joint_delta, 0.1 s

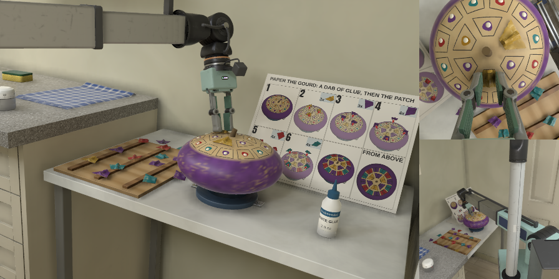R joints -37 91 183 176 -19 -93 95, 742 433 965, 17 -27 -95, -85 -53 0, 21. Torso joints 673. Base. Camera 683 -514 1215, 3 96 -29, 100 -1 8

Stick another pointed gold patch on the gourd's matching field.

R500500500500500500500503 B500500500
